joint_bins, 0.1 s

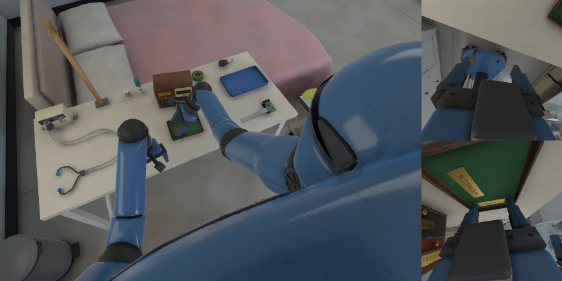R joints 13 30 50 36 -81 85, 618 -207 23, 14 57 -81, -97 24 0, 65. L joints -33 18 94 0 -111 33, 460 -35 116, 0 0 -100, 0 -100 0, 94. Torso joints 708. Camera 86 -37 836, 41 -28 -87, -56 -83 0

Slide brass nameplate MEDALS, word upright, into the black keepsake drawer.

128 128 130 127 126 126 177 128 128 128 128 128 128 255 128
